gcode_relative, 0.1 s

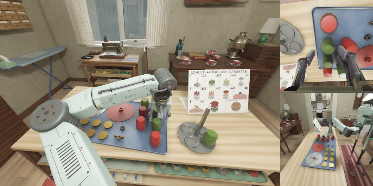R 651 -61 130, 20 -3 -98, 10 99 -1, 68. Base. Camera 244 7 560, 82 6 -57, 7 -100 0

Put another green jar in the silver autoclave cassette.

G91 G1 X0.2 Y0.9 Z-0.3
